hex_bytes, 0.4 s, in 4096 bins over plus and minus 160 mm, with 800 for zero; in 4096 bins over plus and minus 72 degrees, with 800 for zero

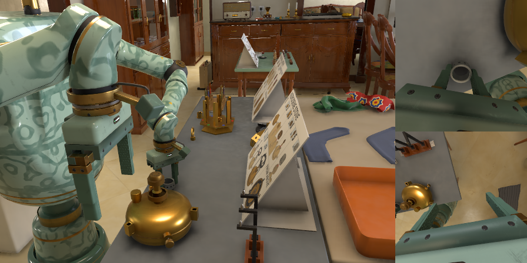R -138 255 419, 1 100 0, -19 0 -98, 110. L -118 547 916, 0 100 0, -80 0 -60, 43. Base. Camera 571, -2 38 93, 100 4 0

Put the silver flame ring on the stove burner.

80080080080080080000094793C4BC7FE8067FFB30800800800
